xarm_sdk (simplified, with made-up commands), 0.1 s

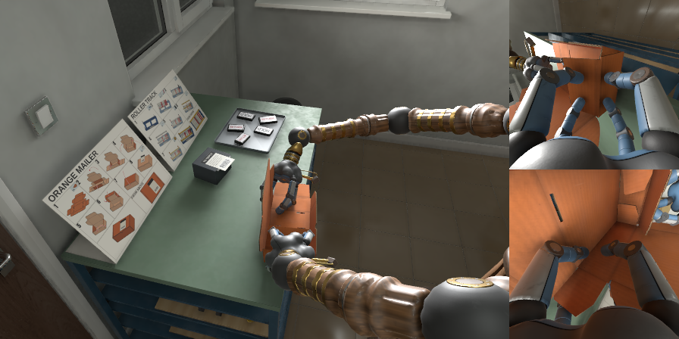R 770 -99 853, 16 84 -52, 73 26 64, 39, tips 0 -27 176, 31 0 179, 0 32 179, -31 2 179. L 680 95 905, 9 -70 -70, -76 41 -50, 61, tips 0 40 179, 40 0 179, 0 -41 179, -40 0 179. Base. Camera 616 713 1783, 20 -72 -67, -97 -25 -2
right.set_servo_cartesian([769.6, -98.7, 853.3, 129.3, -34.8, 144.5])
right.set_gripper_position(171)
right.move_thumb(0.0, -26.9, 176.4)
right.move_index(31.2, -0.5, 178.7)
right.move_middle(-0.3, 31.9, 178.9)
right.move_ring(-31.4, 2.2, 178.6)
left.set_servo_cartesian([680.0, 95.4, 904.9, -144.4, -30.1, -137.9])
left.set_gripper_position(266)
left.move_thumb(0.0, 39.7, 178.9)
left.move_index(40.0, 0.0, 178.6)
left.move_middle(0.4, -41.0, 179.4)
left.move_ring(-40.1, 0.4, 179.1)
base.move(0.0, 0.0, 0.0)

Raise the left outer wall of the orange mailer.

right.set_servo_cartesian([769.0, -97.7, 846.4, 127.9, -34.9, 145.6])
right.set_gripper_position(195)
right.move_thumb(0.0, -32.4, 178.3)
right.move_index(31.1, -0.5, 178.7)
right.move_middle(0.0, 31.1, 178.7)
right.move_ring(-30.9, 0.2, 178.7)
left.set_servo_cartesian([678.1, 99.0, 907.4, -143.0, -31.0, -139.2])
left.set_gripper_position(250)
left.move_thumb(0.0, 38.9, 179.0)
left.move_index(39.8, 0.2, 178.6)
left.move_middle(-2.2, -37.4, 178.7)
left.move_ring(-40.5, -0.6, 179.5)
